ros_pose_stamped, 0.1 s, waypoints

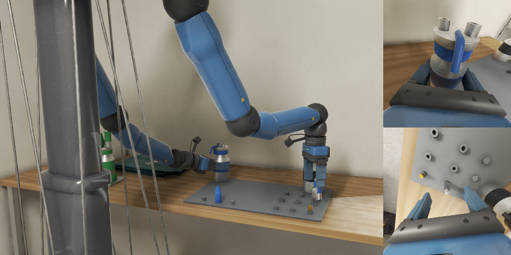R 530 -427 938, 0 0 -100, 78 62 0, 80. L 657 -15 915, 83 -49 -26, -51 -86 0, 71. Base. Camera -774 -730 1338, 85 51 -16, 51 -86 -3
right_pose: {position: {x: 0.5300, y: -0.4268, z: 0.9383}, orientation: {x: -0.435, y: -0.901, z: 0.000, w: 0.001}}
right_gripper: {position: 0.0802}
left_pose: {position: {x: 0.6566, y: -0.0154, z: 0.9155}, orientation: {x: 0.766, y: -0.211, z: 0.587, w: 0.158}}
left_gripper: {position: 0.0710}
base: {forward: 0.0000, left: 0.0000, turn_left: 0.000}

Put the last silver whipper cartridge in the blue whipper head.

right_pose: {position: {x: 0.5300, y: -0.4268, z: 0.9133}, orientation: {x: -0.436, y: -0.900, z: 0.002, w: 0.001}}
right_gripper: {position: 0.0422}
left_pose: {position: {x: 0.6567, y: -0.0153, z: 0.9148}, orientation: {x: 0.765, y: -0.208, z: 0.588, w: 0.161}}
left_gripper: {position: 0.0598}
base: {forward: -0.0004, left: -0.0004, turn_left: -0.001}
